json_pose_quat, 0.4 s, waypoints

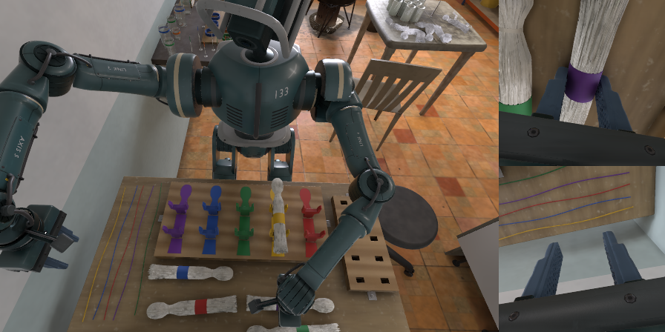R 515 -405 221, -1 0 -100, 100 1 -1, 46. L 580 90 -5, 0 1 -100, -100 0 0, 31. Base. Camera 650 -20 771, -56 0 -83, -3 100 2
{"right": {"position": [0.515, -0.405, 0.221], "rotation": [0.003, -0.705, -0.709, 0.003], "gripper": 0.046}, "left": {"position": [0.580, 0.090, -0.005], "rotation": [0.004, -0.706, 0.708, 0.003], "gripper": 0.031}, "base": [0.000, 0.000, 0.000]}

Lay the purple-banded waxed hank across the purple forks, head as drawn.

{"right": {"position": [0.515, -0.405, 0.220]}, "left": {"position": [0.580, 0.090, 0.025], "rotation": [0.003, -0.711, 0.703, 0.006], "gripper": 0.000}}
